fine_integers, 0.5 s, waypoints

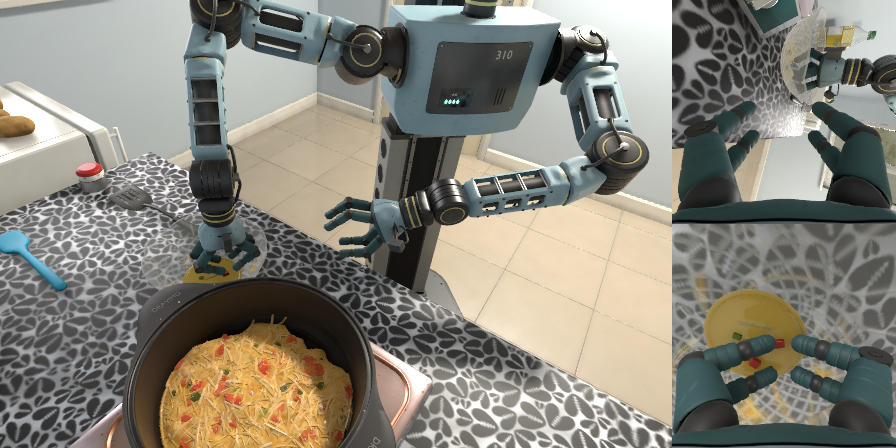R 267 -526 24, -1 0 -100, -30 96 0, 13, tips 19 -15 109, 19 14 109, -19 14 109, -19 -14 109. L 273 -300 104, -15 -90 -41, -7 -40 91, 57, tips 19 37 131, 19 -37 131, -19 -37 131, -19 37 131. Camera 881 -424 635, -76 15 -63, 15 99 4
26685,-52646,2395,4693,-31001,36,1264,1857,-1463,10925,1857,1422,10880,-1857,1414,10878,-1857,-1449,10865,27317,-30033,10388,19872,-1682,-1103,5705,1857,3674,13108,1857,-3651,13108,-1857,-3650,13108,-1857,3653,13108

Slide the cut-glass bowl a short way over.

24086,-44456,2404,4710,-30993,2,1373,1857,-1477,10933,1857,1522,10899,-1857,1523,10899,-1857,-1520,10900,27329,-30040,10379,19876,-1680,-1100,5744,1857,3712,13127,1857,-3677,13131,-1857,-3677,13131,-1857,3679,13131
